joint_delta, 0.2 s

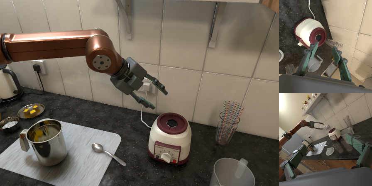R joints 14 41 -7 113 -67 55 -35, 476 -96 340, 26 96 -7, 89 -27 -36, 138. L joints 10 97 -7 102 -95 48 -71, 584 508 302, 69 1 -72, 72 0 69, 57. Torso joints 538. Camera 280 39 672, 38 75 -53, 89 -45 1

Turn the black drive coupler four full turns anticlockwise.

R500500500499501501499500 L597453441475477574442500
